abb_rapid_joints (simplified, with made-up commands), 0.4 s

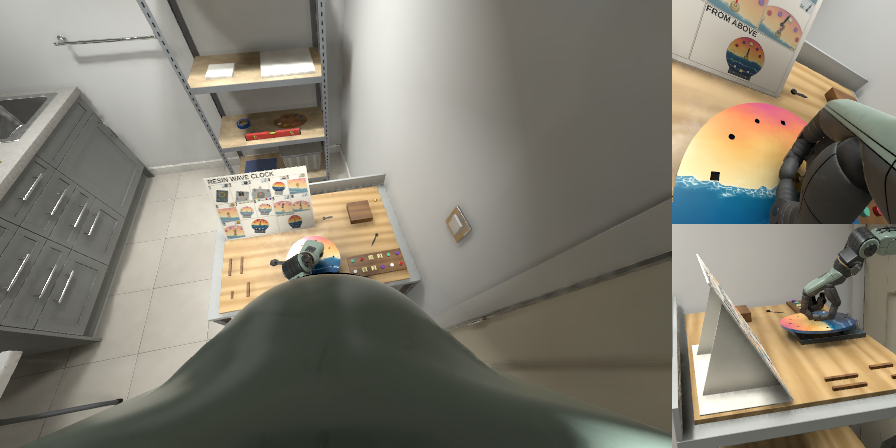R joints -21 -10 102 -26 -65 46, 492 88 56, 1 -1 -100, 94 -34 1, 0, tips 20 43 127, 26 59 124, 8 54 76, -14 52 68. Torso joints 822. Base. Camera 98 -1 968, 53 -2 -85, -4 -100 0
MoveAbsJ [-21.2,-9.8,102.0,-26.3,-64.9,46.2], v10, fine, tool0;
g_MoveTo 0.0;
Set_thumb [20.1,43.2,126.9];
Set_index [26.4,59.1,124.4];
Set_middle [8.4,54.2,75.7];
Set_ring [-14.2,51.7,67.6];
Set_torso [822.2];
Set_base [0.0,0.0,0.0];

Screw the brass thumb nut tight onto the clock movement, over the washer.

MoveAbsJ [-20.7,-9.7,101.9,-25.7,-64.6,45.8], v10, fine, tool0;
Set_thumb [24.7,61.9,118.6];
Set_index [27.9,49.3,121.4];
Set_middle [8.4,54.3,75.7];
Set_ring [-14.3,51.8,67.6];
Set_base [0.1,0.0,0.0];
